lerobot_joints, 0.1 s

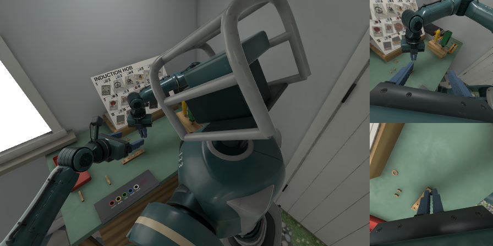R joints 96 38 -106 94 94 -77 116, 490 -177 837, 0 1 -100, -88 -48 -1, 8. L joints 83 49 -74 125 105 -42 -14, 376 -7 1025, 8 -86 -50, -100 -9 0, 86. Torso joints 315. Base. Camera -21 281 1488, 37 -65 -67, -88 -48 -3
{"right_j1.pos": 95.6, "right_j2.pos": 38.4, "right_j3.pos": -105.8, "right_j4.pos": 94.3, "right_j5.pos": 93.7, "right_j6.pos": -76.9, "right_j7.pos": 116.4, "right_grip.pos": 7, "left_j1.pos": 83.3, "left_j2.pos": 49.4, "left_j3.pos": -74.4, "left_j4.pos": 124.8, "left_j5.pos": 105.3, "left_j6.pos": -42.3, "left_j7.pos": -14.4, "left_grip.pos": 79, "t1.pos": 314.8, "forward.pos": 0.0, "left.pos": 0.0, "turn_left.pos": 0.0}

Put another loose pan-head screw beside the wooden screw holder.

{"right_j1.pos": 92.3, "right_j2.pos": 32.4, "right_j3.pos": -107.1, "right_j4.pos": 91.0, "right_j5.pos": 92.3, "right_j6.pos": -73.4, "right_j7.pos": 115.4, "right_grip.pos": 0, "left_j1.pos": 83.0, "left_j2.pos": 49.4, "left_j3.pos": -74.5, "left_j4.pos": 124.9, "left_j5.pos": 105.0, "left_j6.pos": -42.0, "left_j7.pos": -14.6, "left_grip.pos": 79, "t1.pos": 317.5, "forward.pos": -0.1, "left.pos": -0.1, "turn_left.pos": 0.0}
